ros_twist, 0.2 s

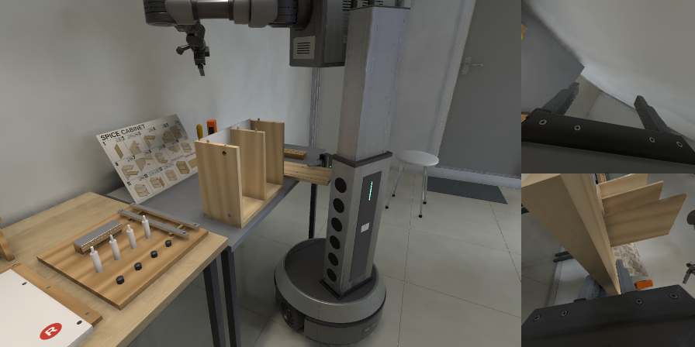R 160 19 749, 4 100 0, 0 0 100, 29. L 618 348 1231, 75 -34 -57, 52 -24 82, 100. Base. Camera -790 856 1279, 79 -46 -40, -52 -86 -3

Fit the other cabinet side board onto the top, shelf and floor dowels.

right_twist: {linear: {x: -0.001, y: 0.004, z: 0.000}, angular: {x: 0.00, y: 0.00, z: 0.00}}
right_gripper: {position: 0.000}
left_twist: {linear: {x: 0.000, y: 0.000, z: 0.000}, angular: {x: 0.00, y: 0.00, z: 0.00}}
left_gripper: {position: 0.100}
cmd_vel: {linear: {x: 0.000, y: 0.000}, angular: {z: 0.00}}
